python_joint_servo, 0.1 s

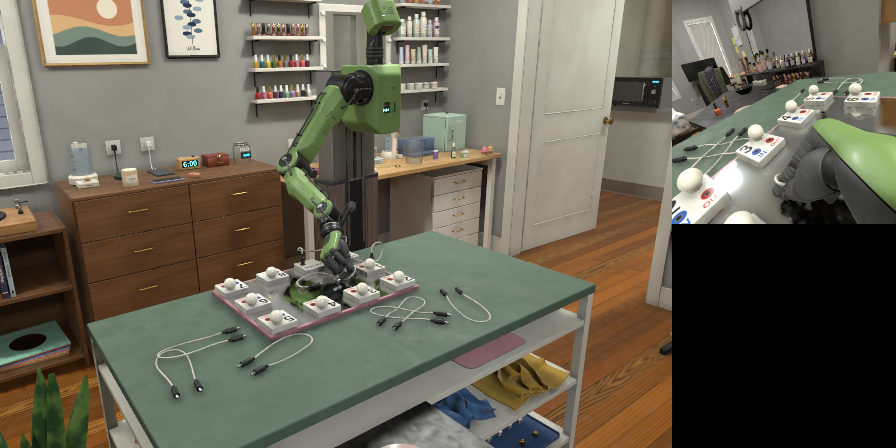R joints -4 45 75 -24 113, 520 -545 870, 72 17 -68, 28 -96 6, 0, tips 8 49 123, 18 44 123, 6 47 66, -10 42 57. Torso joints 776. Base. Camera 1499 -1439 1415, -73 62 -29, 65 76 -2
arm.servo_j([-0.075, 0.782, 1.311, -0.424, 1.969])
arm.gripper.move(0.000)
arm.move_thumb(0.008, 0.049, 0.123)
arm.move_index(0.018, 0.044, 0.123)
arm.move_middle(0.006, 0.047, 0.066)
arm.move_ring(-0.010, 0.042, 0.057)
torso.move(0.776)
base.move(0.000, 0.000, 0.000)

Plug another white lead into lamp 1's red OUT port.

arm.servo_j([-0.076, 0.781, 1.311, -0.424, 1.969])
arm.gripper.move(0.007)
arm.move_thumb(0.015, 0.031, 0.124)
arm.move_index(0.015, 0.064, 0.126)
arm.move_middle(0.006, 0.045, 0.070)
arm.move_ring(-0.010, 0.041, 0.062)
